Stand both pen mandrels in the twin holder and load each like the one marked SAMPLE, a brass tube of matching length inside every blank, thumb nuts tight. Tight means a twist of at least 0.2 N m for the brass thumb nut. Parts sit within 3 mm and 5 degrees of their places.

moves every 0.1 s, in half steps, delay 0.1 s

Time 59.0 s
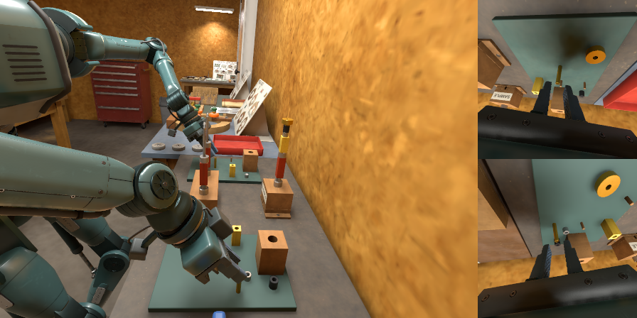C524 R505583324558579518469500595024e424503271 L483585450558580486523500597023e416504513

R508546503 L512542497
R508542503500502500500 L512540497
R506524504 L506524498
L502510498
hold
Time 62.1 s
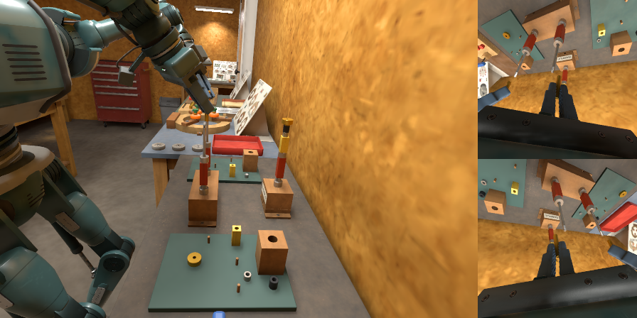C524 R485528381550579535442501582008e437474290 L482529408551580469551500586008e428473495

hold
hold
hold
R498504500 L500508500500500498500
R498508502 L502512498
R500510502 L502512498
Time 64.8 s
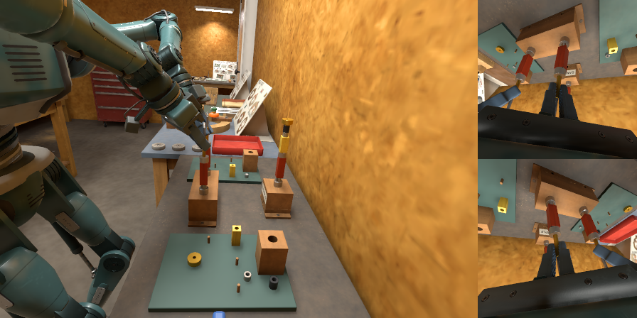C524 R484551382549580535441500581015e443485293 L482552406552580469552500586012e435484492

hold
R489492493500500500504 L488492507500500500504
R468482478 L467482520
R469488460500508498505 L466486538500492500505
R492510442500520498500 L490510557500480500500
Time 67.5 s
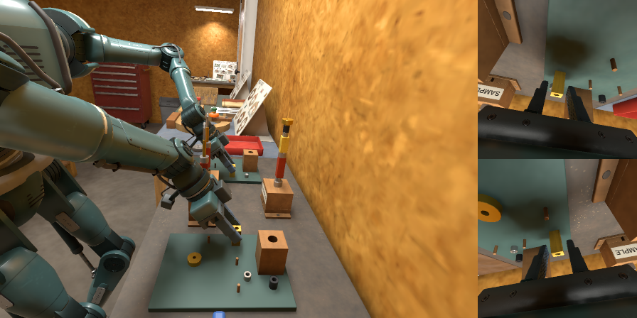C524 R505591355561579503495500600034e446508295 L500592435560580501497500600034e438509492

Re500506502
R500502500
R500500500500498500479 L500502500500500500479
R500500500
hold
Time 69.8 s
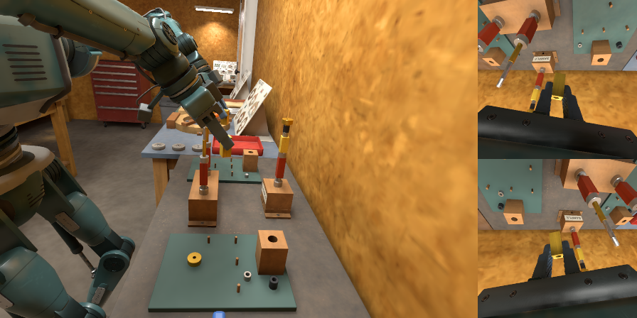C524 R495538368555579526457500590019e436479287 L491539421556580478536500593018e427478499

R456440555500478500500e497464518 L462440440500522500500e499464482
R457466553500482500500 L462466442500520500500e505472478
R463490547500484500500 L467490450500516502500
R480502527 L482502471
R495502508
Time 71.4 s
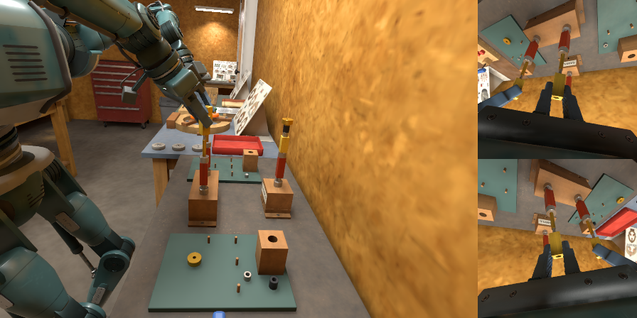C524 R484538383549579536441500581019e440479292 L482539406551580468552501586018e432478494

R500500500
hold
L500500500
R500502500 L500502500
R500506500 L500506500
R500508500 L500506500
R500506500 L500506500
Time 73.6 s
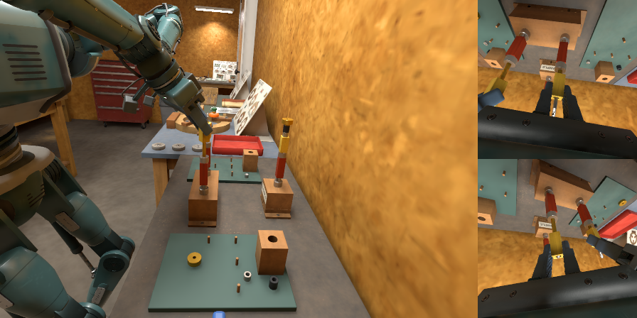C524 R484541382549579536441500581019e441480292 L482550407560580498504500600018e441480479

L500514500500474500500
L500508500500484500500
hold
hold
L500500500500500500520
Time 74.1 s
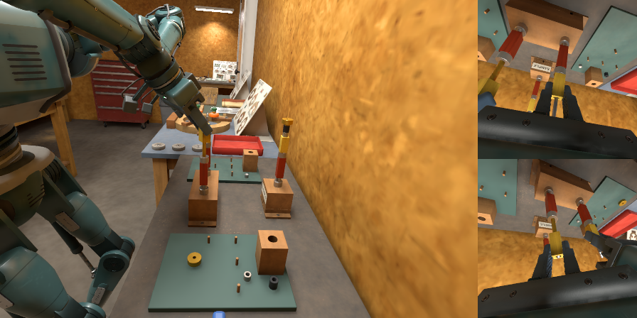C524 R484541382549579536441500581019e441480292 L482552407560580506491500600018e443481475

hold
hold
hold
L496498500500500500503
L480492499
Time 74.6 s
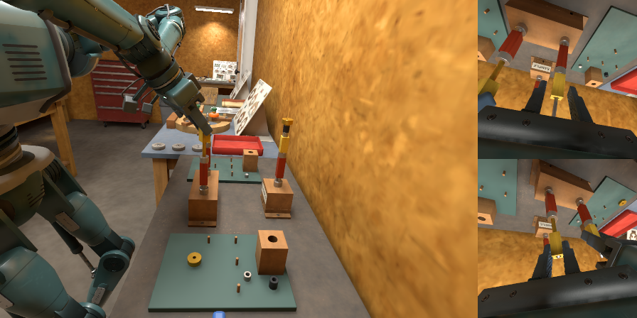C524 R484541382549579536441500581019e441480292 L482552407560580506491500600041e443481474

R500502500500504502500 L460482501500500500503
R500508500500514500500 L447476516
R500514500500526500500 L446474538
R500518500498530500500e518496533 L464482565
R500518500498532500500e518494535 L481490573
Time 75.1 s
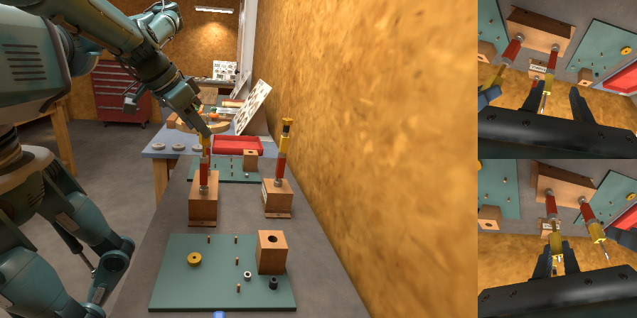C524 R484544382554580527455500589019e443480296 L470546415560580506491500600044e438477483

R500518500500532500500 L491496551
R500520498500532500500
R500520496500532500500 L502500500
R500518498500530500500
R500516500500528500500
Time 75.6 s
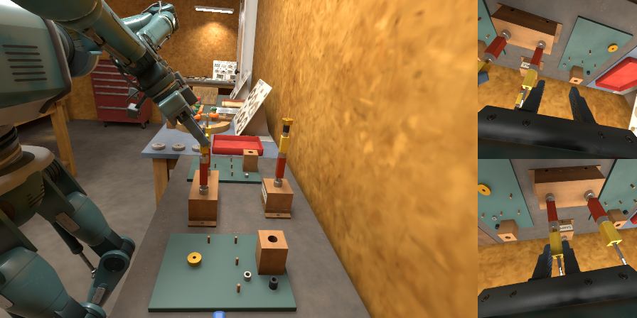C524 R484549382560580510483500599019e448481306 L469546421560580506491500600044e434478489

R500514498500524500500
R500508498 L500500500
R498502500500504500500
R498500500
hold
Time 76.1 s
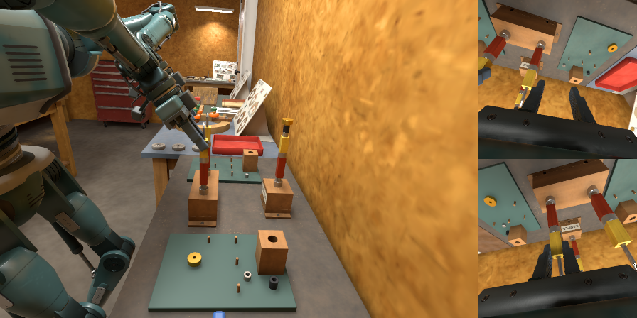C524 R484551382561579503494500600019e450482309 L469546421560580506491500600044e434478489

R500500500500500500520
hold
hold
hold
hold
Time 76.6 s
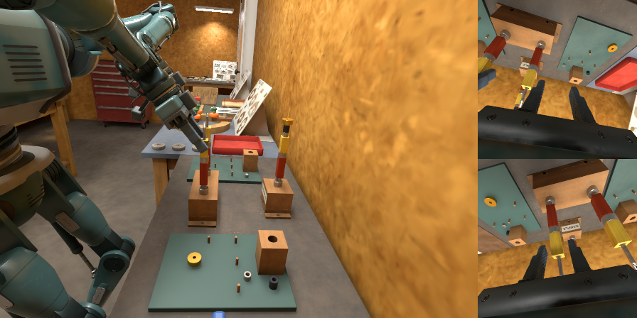C524 R484551382561579503494500600039e450482309 L469546421560580506491500600044e434478489

hold
R496498500500500500503 L502502500
R478490497 L510506503500502500500
R455480493500498500503 L521514509500504500497
R444476472500494500500 L531522514500506500500e493508518
R444480448500490500500 L541526517500508500500
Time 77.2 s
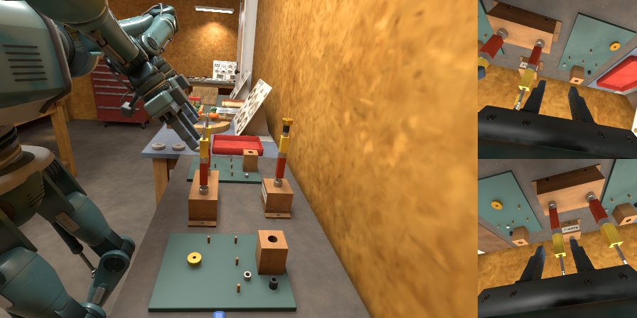C524 R476547379560579505492500600045e448479306 L473549423560580504494500600041e434479491

R463490422498488500500 L547528517500508500500
R490498410498486502496 L547530517500508500495
R520504410500486502500e425518393 L549532519500508500500
R545510417500486500493e426524407 L549532519500510500500
R561512426500486500500e435526428 L549530519500510500500
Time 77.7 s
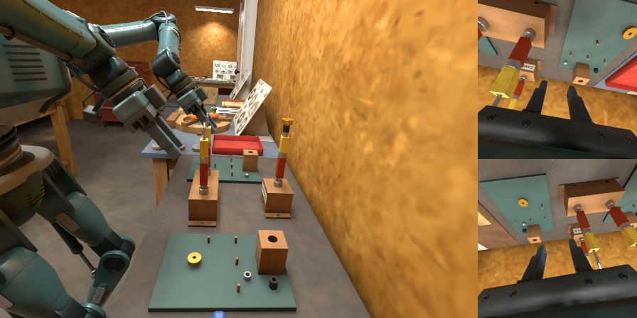C524 R476547357559580512480500598038e431482280 L486557427560580499502500600036e433485495

R569512429500486500496 L550532521500508500495
R572510431500486500500 L547530519500508498500
R572512431498486500497 L547532519500508498500
R572512431498486500500 L547532519500508500500
R570518435500486500497 L547534517500508500497
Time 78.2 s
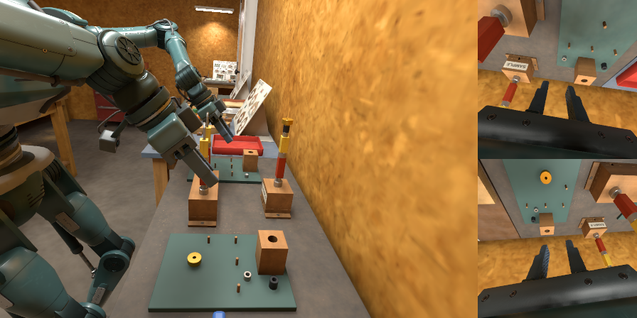C524 R495550338557580520467500594031e420489269 L499566433559580495509500600031e434490496

R564536444500486500500 L543540513500508500500
R555558458500486498500 L537546510500510500500
R537580479500486498500e525522512 L529552508498510500500
R520594499500486500500e531520518 L522554505498508500500
R511600509500486500500 L518554499500508500500
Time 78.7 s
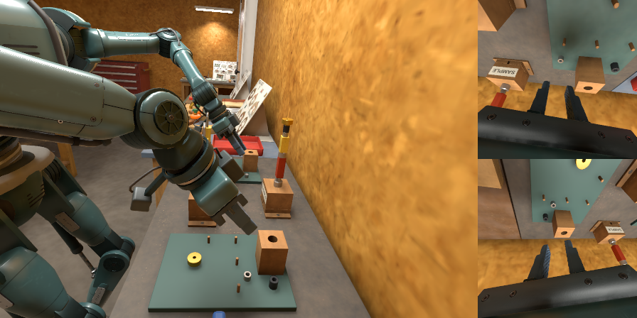C524 R507567329554580527455500589028e424494271 L509578435558580489518501598028e436498494

R509598509500486500500 L514552497500508498500
R509584507500488500500 L508542497500506498500
R507566508500490498500 L504530498500504500500
R502536506 L504516500
R500512500500498500500 L500506500
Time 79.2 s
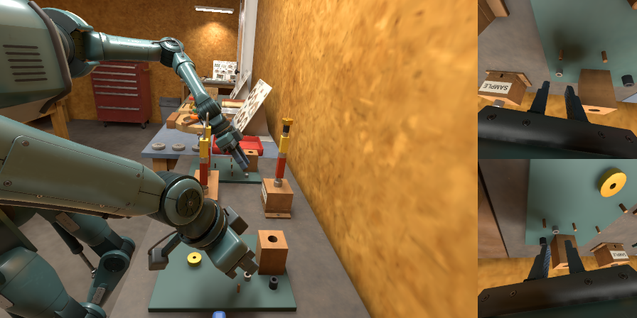C524 R509587331551580532446501584028e431502276 L511588434558580486522500597028e438504491

hold
R500498500
hold
hold
R506524506 L508522497
R511546509 L516542497e514520475
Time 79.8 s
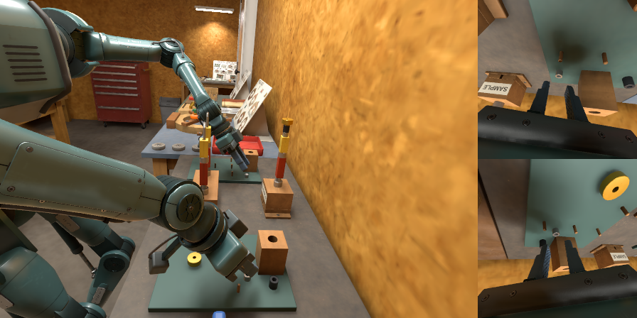C524 R509587331551580532446500584028e432503277 L511589435558580486522500597028e439505491

R511544509 L514542497e514522475
R506524506 L508524497e505518490
R500510502 Le502514498
L500500500
hold
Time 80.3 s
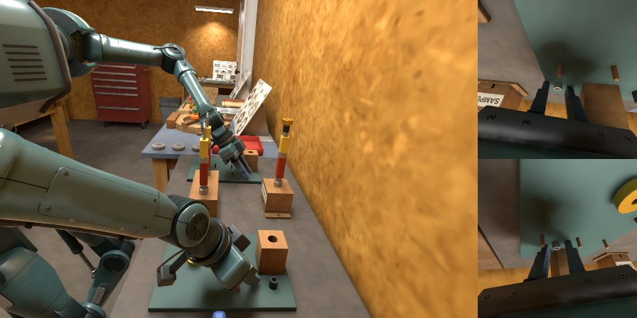C524 R511595333551580532446500584028e435506280 L513596434558580486522500597028e440509488

R500500498500500500481 L500500500500500500480
hold
hold
hold
hold
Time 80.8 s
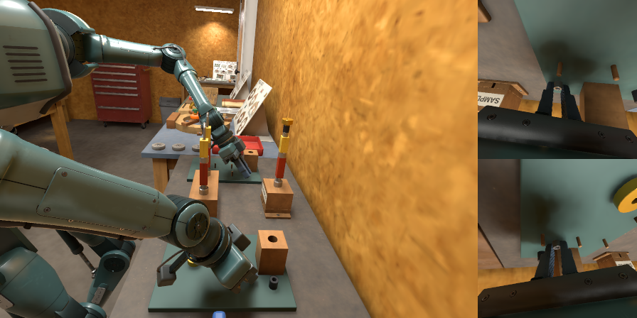C524 R511595333551580532446500584013e435506280 L513596434558580486522500598013e440509488

hold
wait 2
R498470502 L500472500
R494436502e485462485 L500442500e500482506
R489414511e479454483 L498420498500504500500e493444515
R482410523500498500500e479458483 L496414496500508500500e491432513
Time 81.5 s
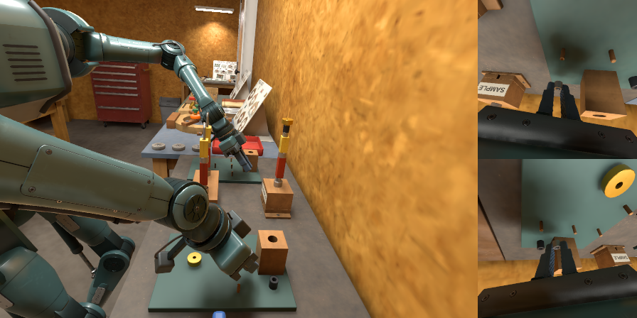C524 R510584334551580532446501584013e432500277 L513585434558580486523500597013e439502490

R477416540e483464489 L487414489500510500500e487434513
R474420554500498500500 L479414481500510500500
R468428560500498500500 L468420474500512500500
R468430562 L462424464500512500500
R468430562500498500500 L457428463500512502500
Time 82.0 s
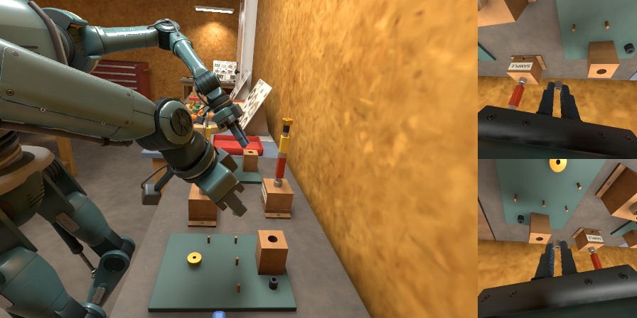C524 R502563347551580533445501583013e430491276 L507563428557580480533500594013e435487494

R470430562500496500500 L457428463500512502500
R468430564e511460521 L459428463500512500500
R468430564500498502500 L459428463500510500500
R468430562 L457426463500510500500
R468432562500498500500 L455428463500512500500
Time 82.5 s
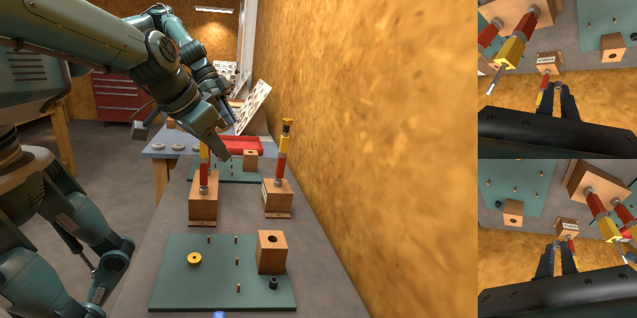C524 R494543364550580534443500582013e433481282 L495543418554580474543500590013e430476494

R466434566 L453436457500512500500e485460493
R467442568500498500500 L451448455500512500500e489462487
R468466564 L451470457500510502500
R471488552500498500500 L460492465500508502500
R484498529 L479502479
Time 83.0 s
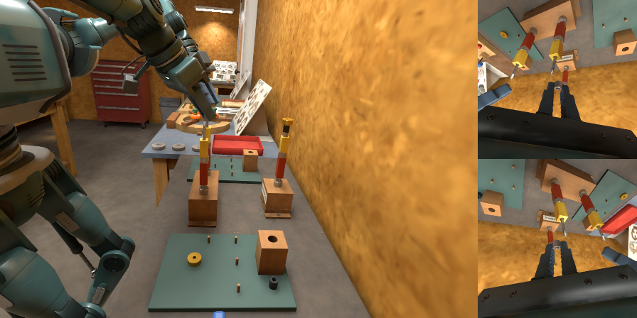C524 R485532381549580534442501582013e437473292 L483532407551580469551500586013e428468492

R495500510
hold
L500500500
hold
R502504502502498500500 L500506500
R502510502 L502512498498498498500
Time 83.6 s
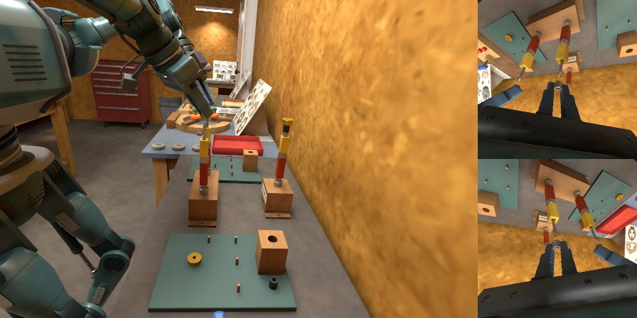C524 R484532383549579536441500581013e438473293 L482533406551580469552500586013e428468491

R500516500e502500502 L502518498
R498520500 L500520500500500500500
L500512502
R500506500 L500504500
L500500500
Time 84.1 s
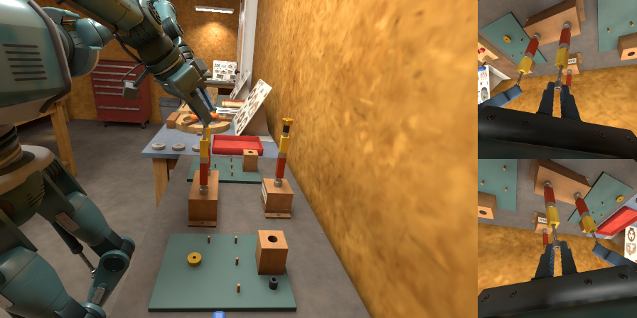C524 R485535383549579536441500581013e439474293 L482536406551580469551500586013e430470491

hold
R500504500 L500504500
R500526500 L500526500
R500548500 L500548500
R500546500 L500546500
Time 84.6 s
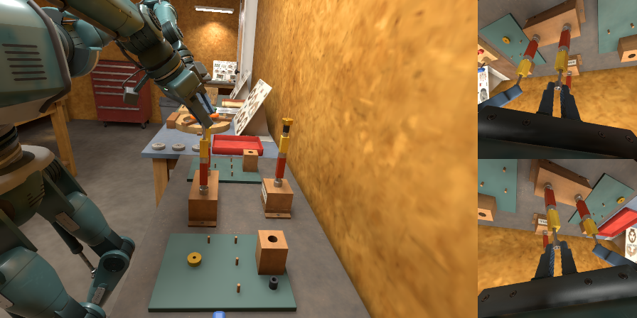C524 R485541383549579536441500581013e440476293 L482541406551580469551501586013e431473491

R500526500 L500528500
R498510500
L500502500
hold
hold
R502502500500502500510 L500502500500500500510
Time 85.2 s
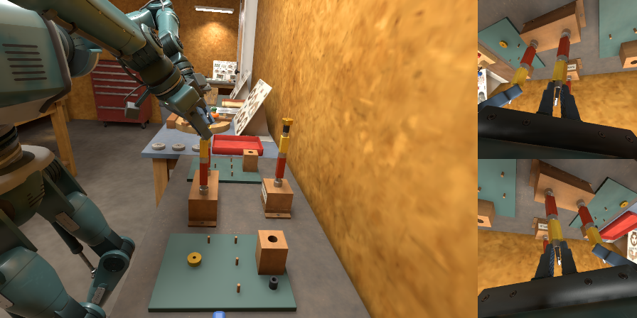C524 R484544383549579536441500581013e441478294 L482545406552580469551501586013e432475490

R502502500500502500509 L500502500500500500509
hold
hold
R489494493500498500503 L490494507500500500503
R473484480 L473484516
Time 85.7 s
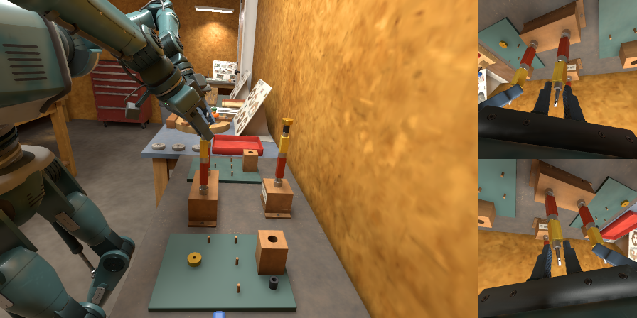C524 R484544383549579535442500581022e441478293 L482545406551580469551501586022e432474491

R469482460500502500500 L464482534500498500505
R484490439500506500500 L474494556500496500500e457498547
R511506425500508500500 L501512570500492500500e459512549
R539522423500510502500 L527528574500490500500e469524542
R557532424498510502500 L543540577500490502500
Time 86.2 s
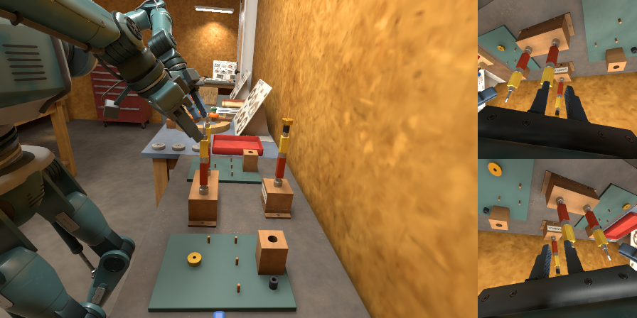C524 R482543368551579534445500583025e431481280 L478544419553580471548501588028e422476503

R561536426498510500500e480520473 L549542577500490500500
R561534424500510500500e480518477 L549544577500490500500e482540529
R561532424500510500500 L549542577500490500500e484546527
R561534424500510500500 L549542577500490500500e484552527
R559534424500510498500 L549540577500490500500e487536519
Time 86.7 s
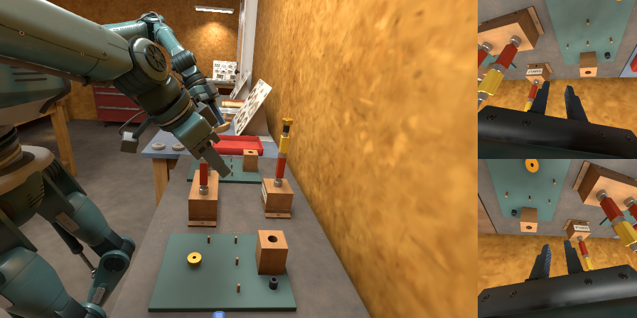C524 R498552348553580529453500588025e426486274 L491556440555580475540501592028e417487511

R559534424500512498500 L547542579502490500500
R559536424500512500500 L547540577502490500500
R556546434500510500500 L547546575500490500500
R547566451498510500500 L547552569500490500500
R536584470498510500500 L544564553500488500500
